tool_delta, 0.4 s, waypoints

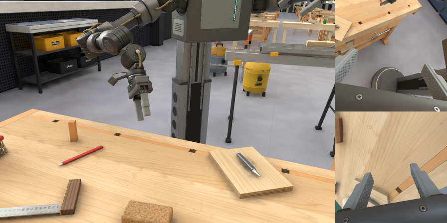R -73 362 843, 21 82 -54, -37 57 73, 64. L 456 20 1068, -77 63 -10, -31 -23 92, 110. Camera 485, 1 38 92, 100 -2 0

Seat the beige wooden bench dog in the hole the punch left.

R579555467492505448500 L500500500
